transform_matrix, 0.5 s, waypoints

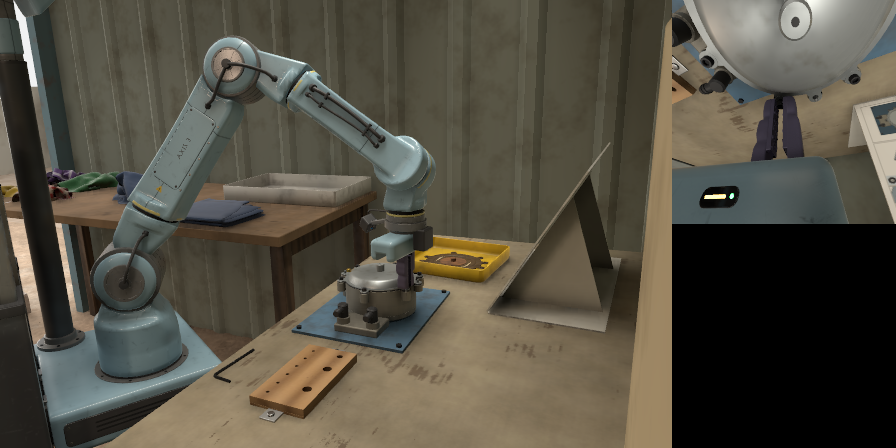R 449 -306 85, 0 0 -100, 94 35 0, 7. Base. Camera -103 -985 405, 51 83 -24, 85 -53 -4
matrix: -0.348 0.937 0.001 0.449 0.937 0.348 -0.003 -0.306 -0.003 0.000 -1.000 0.085; gripper: 0.007
base: 0.000 0.000 0.000

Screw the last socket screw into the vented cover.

matrix: -0.020 1.000 0.001 0.450 1.000 0.020 -0.003 -0.306 -0.003 0.001 -1.000 0.083; gripper: 0.022
